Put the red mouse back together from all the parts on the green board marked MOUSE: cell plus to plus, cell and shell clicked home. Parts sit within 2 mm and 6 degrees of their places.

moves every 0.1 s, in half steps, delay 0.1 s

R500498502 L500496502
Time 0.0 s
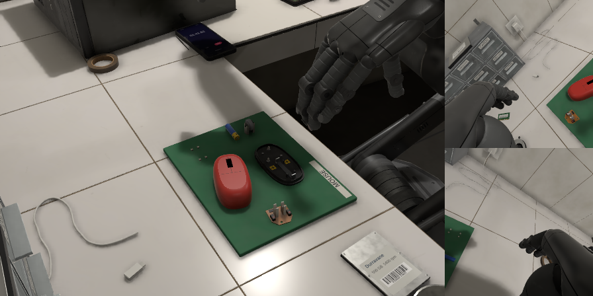C540 R502585457500600500404500471096t515488623i521606624m504606625r487607622l472604602e499542539 L536582366500600500596500528096t515512623i521394624m504394625r488393622l472396602e619580355

Lm500502500
Li498500500m500519499r500511501l500502501
R503498504 Li496500500m500544485r500542494l502524507
Li495500500m501554462r502563467l506554496
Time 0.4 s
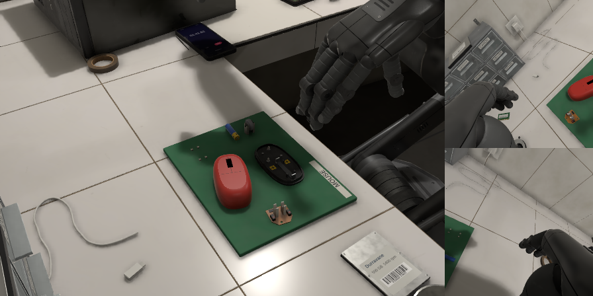C540 R502585457500600500404500471096t515488623i521606624m504606625r487607622l472604602e499542539 L536582366500600500596500528096t515512623i520394624m504408625r487402622l472398604e619580355

Lm502539457r503549448l507560468
Li498500500m502516471r502521458l504536455
Ll501509466
Lm500501494l500499487
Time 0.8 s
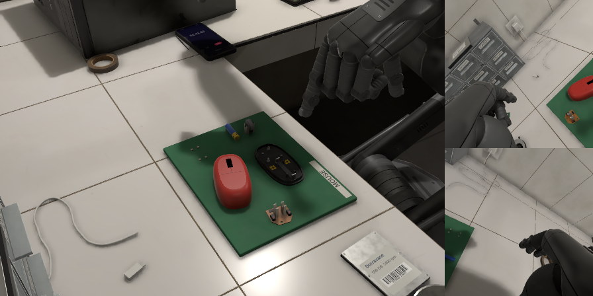C540 R502585457500600500404500471096t515488623i521606624m504606625r487607622l472604602e499542539 L536582366500600500596500529071t515512623i515395624m506456580r490461572l478462569e619580355

L501498504i500501500m500500495r500499495l501499494
L497502509500508500500t500494502i500506502r500499496
L493508518500520500500t500489501i500511501
L485516529500536500500t500489501i500515501
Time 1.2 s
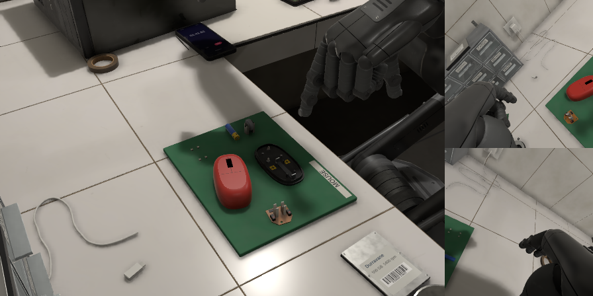C540 R502585457500600500404500471096t515488623i521606624m504606625r487607622l472604602e499542539 L535582367500600500597500525066t515509624i515399625m506457574r490460566l479461560e619580355

L478522538500550500500t500489500i500511500
L475526543500558500500t500489500i500510500
L476528545500560502500t500489500i500511500
L476526545500560502500t500489500i500511500
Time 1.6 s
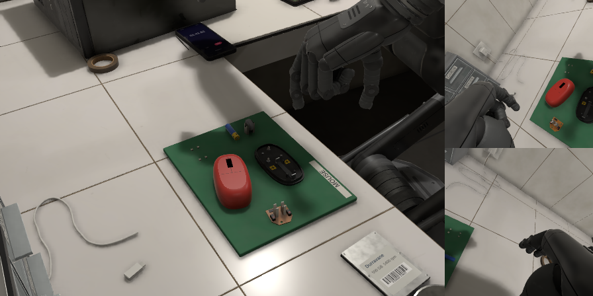C540 R502585457500600500404500471096t515488623i521606624m504606625r487607622l472604602e499542539 L531588374501600500599499488043t515494625i515415626m506456574r490460566l479461560e614586356

L478526545500558500500t500490500i500511500
L476526545500558500500t500490500i500512500
L475528543500558502500t500491500i500513500
L475528543500558502500t500491500i500506500
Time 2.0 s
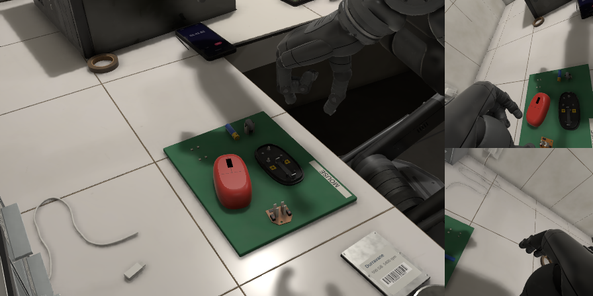C540 R502585457500600500404500471096t515488623i521606624m504606625r487607622l472604602e499542539 L526594383500600500585500448022t515481625i515430626m506457574r490460566l479461560e605593357

L478526545500558500500t500489500i500506500
L476526545500560500500t500495499i501508498
L476526545500558500500t502480493i504524491m500500498r500499498l500500498e446508514
L476528545500558500500t500497500i499500500m500500501r500499500l499500500e455492508
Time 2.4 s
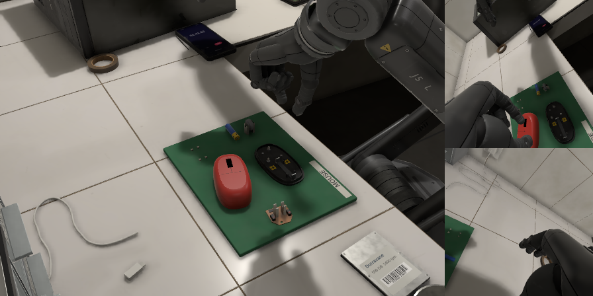C540 R502585457500600500404500471096t515488623i521606624m504606625r487607622l472604602e499542539 L520600392500600500556500417006t515470624i516442624m506457574r490460566l479461559e592598361

L477526543498558502500t500490497i500506498m500500499r500500499l500500499e453486509
L477526543500558502500t501490497i501507497m500500497r500500497l501500497e449486511
L476526545500558500500t500502501i500497501m500500501r500500501l501500501e446484514
L476528545500558500500t499507503i498489503m500500502r500500502l500500502e446476514
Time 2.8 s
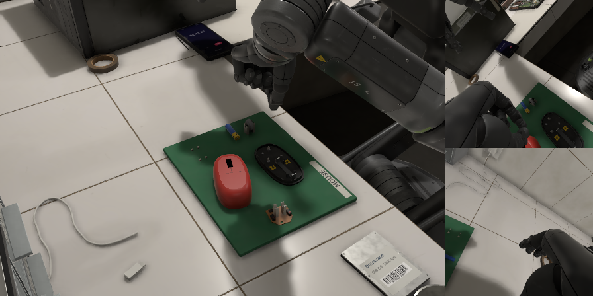C540 R502585457500600500404500471096t515488623i521606624m504606625r487607622l472604602e499542539 L515606401500600500517500401000t516460622i517449622m506456572r490460564l479461557e582596363

L476528545500558500500i498490503l500500502e442476519
L477526543500558502500e441474521
L478526545500560502500e440468525
L476526545500560500500t500501500e438462527
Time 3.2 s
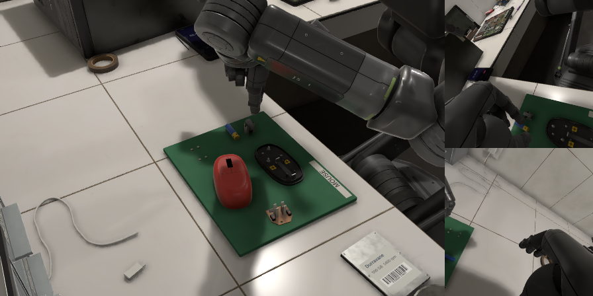C540 R502585457500600500404500471096t515488623i521606624m504606625r487607622l472604602e499542539 L510613410500600501474500403004t515467624i516439625m506456574r490460566l479461559e570591367

L476526545498558500500e437458532
L475528543498558500500e438460538
L475526543500558502500e439458544
L477530543500558502500e440462549
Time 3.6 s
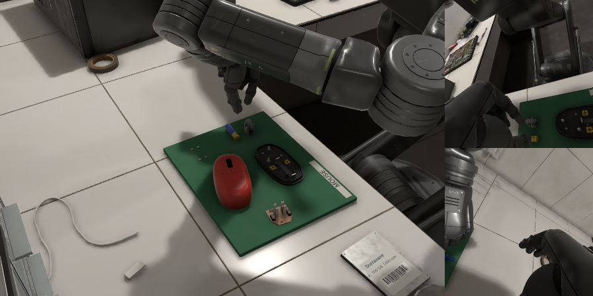C540 R502585457500600500404500471096t515488623i521606624m504606625r487607622l472604602e499542539 L505619419500600500436500423005t515468624i516439625m506456574r490460566l479461559e557583374

L479534542500556500500e443468555
L482542536500548500500e450476552
L487550527500534502500e466490539
L493548516500520502500e478504526
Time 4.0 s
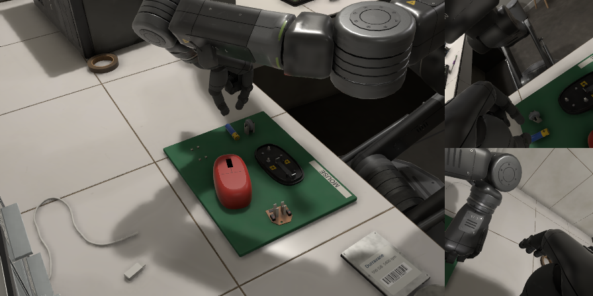C540 R502585457500600500404500471096t515488623i521606624m504606625r487607622l472604602e499542539 L500627427500600500412501452005t515468624i516439625m506456574r490460566l479461559e545576385

L497540507500510500500
L500526502
hold
hold
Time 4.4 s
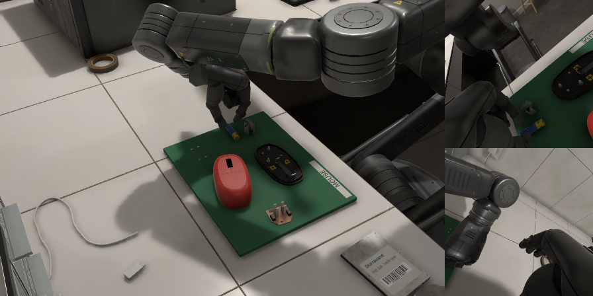C540 R502585457500600500404500471096t515488623i521606624m504606625r487607622l472604602e499542539 L499635428501600500409501458005t515468624i516439625m506456574r490460566l479461559e542578388

hold
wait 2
L503494504
hold
L502496502
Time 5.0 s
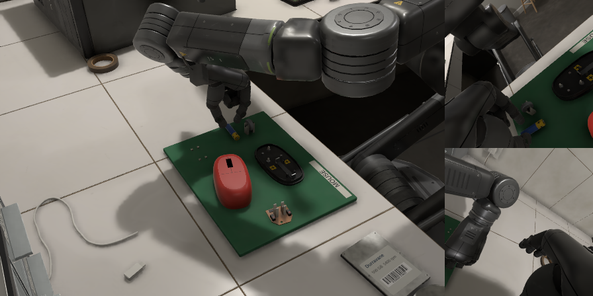C540 R502585457500600500404500471096t515488623i521606624m504606625r487607622l472604602e499542539 L499635428500600500409500458005t515468624i516439625m506456574r490460566l479461559e542578388

hold
hold
L502506500
L500512500
L500516500500498500500
